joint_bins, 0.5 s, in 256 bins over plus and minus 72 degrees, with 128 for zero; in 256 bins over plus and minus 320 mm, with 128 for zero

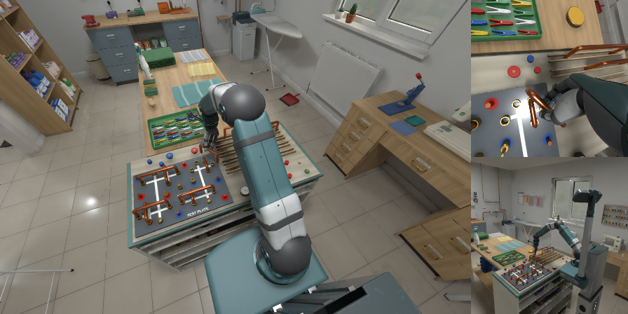R joints -4 42 86 51 55, 608 70 129, -37 47 -80, 50 -62 -60, 10, tips 15 35 124, 24 60 125, 7 60 125. Torso joints 727. Base. Head -21 51. Camera 11 146 792, 58 -22 -78, -35 -94 0

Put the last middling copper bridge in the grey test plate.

120 128 128 127 82 0 128 129 127 128 127 128 128 128 128 128 128 128 128 128 128
